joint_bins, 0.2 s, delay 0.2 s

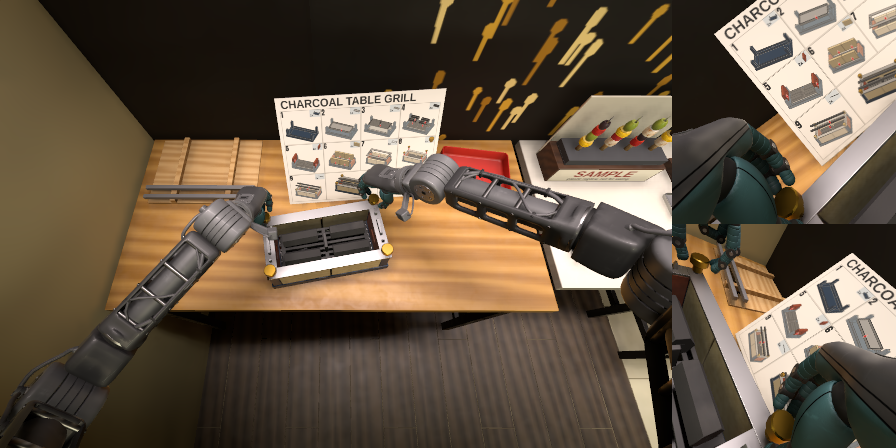R joints 73 35 -101 82 75 -29 5, 597 -92 131, 2 1 -100, 67 74 2, 32, tips 15 23 124, 24 71 125, 6 71 125, -10 40 66. L joints 19 33 -37 105 14 -68 41, 544 181 133, 2 -1 -100, -100 4 -2, 32, tips 15 -23 125, 24 -70 125, 6 -70 125, -10 -40 66. Torso joints 724. Base. Head 1 66. Camera 219 1 825, 40 0 -91, 1 -100 0

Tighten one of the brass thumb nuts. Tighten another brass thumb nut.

110 120 161 106 154 93 52 86 128 128 128 128 128 128 128 128 128 128 128 128 129 112 129 123 101 102 158 85 128 128 128 128 128 128 128 128 128 128 128 128 127 128 128 128 128 128
